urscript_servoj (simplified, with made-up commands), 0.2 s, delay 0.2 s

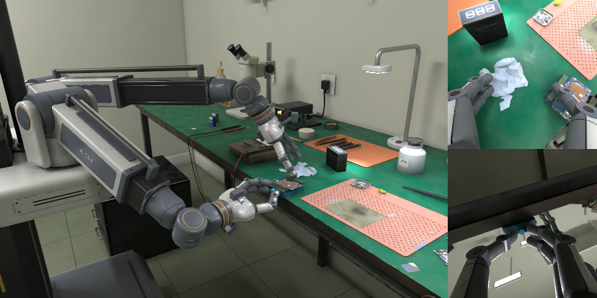R joints 63 63 35 96 -77 165, 471 -482 19, 98 21 -1, -20 95 23, 14, tips 0 -17 145, 12 15 147, -12 14 146. L joints -48 91 257 -5 -60 97, 604 -414 37, 41 -34 -85, -67 -74 -3, 98, tips 0 58 146, 12 -56 147, -12 -56 147. Torso joints 468. Camera 17 -1100 409, 44 83 -34, 88 -48 -4
right: servoj([1.1060, 1.0995, 0.035, 1.6832, -1.3414, 2.8865])
right: rq_move(226)
right: set_thumb([0.000, -0.017, 0.145])
right: set_index([0.012, 0.015, 0.147])
right: set_middle([-0.012, 0.014, 0.146])
left: servoj([-0.8344, 1.5969, 0.257, -0.0872, -1.0464, 1.6882])
left: rq_move(58)
left: set_thumb([0.000, 0.058, 0.146])
left: set_index([0.012, -0.056, 0.147])
left: set_middle([-0.012, -0.056, 0.147])
set_torso([0.468])

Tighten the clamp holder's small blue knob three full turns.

right: servoj([1.1043, 1.0917, 0.032, 1.6926, -1.3444, 2.2012])
left: servoj([-0.8401, 1.5905, 0.259, -0.1092, -1.0486, 1.6941])
left: rq_move(60)
left: set_thumb([0.000, 0.057, 0.146])
left: set_index([0.012, -0.057, 0.147])
left: set_middle([-0.012, -0.057, 0.147])
